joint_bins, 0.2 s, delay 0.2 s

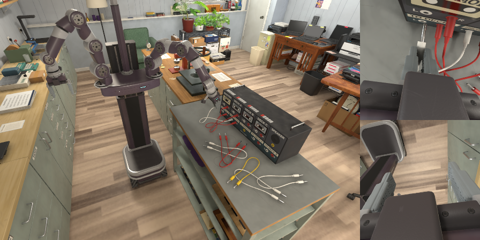R joints 70 -1 8 130 0 43 -70, 151 -435 299, 0 0 -100, 0 -100 0, 94. L joints 36 39 35 69 -45 30 95, 421 549 116, -2 42 -91, 100 4 0, 12. Torso joints 820. Base. Camera 1385 -153 889, -73 30 -62, 39 92 0

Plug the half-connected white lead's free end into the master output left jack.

128 128 128 128 128 128 128 255 131 130 126 126 128 128 125 0 128 128 128 128
